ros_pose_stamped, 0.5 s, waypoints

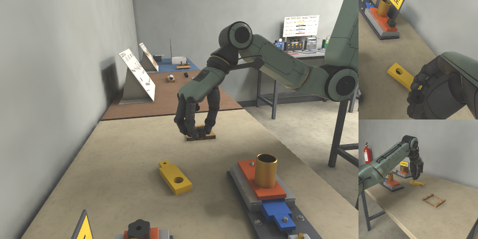R 537 234 102, 4 2 -100, 75 66 4, 27, tips 19 33 149, 32 78 150, 7 80 149, -13 52 67. Camera 461 799 351, 21 -91 -35, -98 -20 -6
pose: {position: {x: 0.5369, y: 0.2335, z: 0.1021}, orientation: {x: 0.412, y: 0.911, z: 0.018, w: 0.012}}
gripper: {position: 0.0266}
thumb: {thumb_x: 0.0193, thumb_y: 0.0335, thumb_z: 0.1486}
index: {index_x: 0.0322, index_y: 0.0783, index_z: 0.1498}
middle: {middle_x: 0.0071, middle_y: 0.0800, middle_z: 0.1493}
ring: {ring_x: -0.0134, ring_y: 0.0520, ring_z: 0.0675}

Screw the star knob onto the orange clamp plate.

pose: {position: {x: 0.4301, y: 0.2878, z: 0.0967}, orientation: {x: 0.285, y: 0.958, z: 0.019, w: 0.004}}
gripper: {position: 0.0123}
thumb: {thumb_x: 0.0243, thumb_y: 0.0712, thumb_z: 0.1337}
index: {index_x: 0.0286, index_y: 0.0588, index_z: 0.1430}
middle: {middle_x: 0.0068, middle_y: 0.0622, middle_z: 0.1415}
ring: {ring_x: -0.0133, ring_y: 0.0521, ring_z: 0.0675}
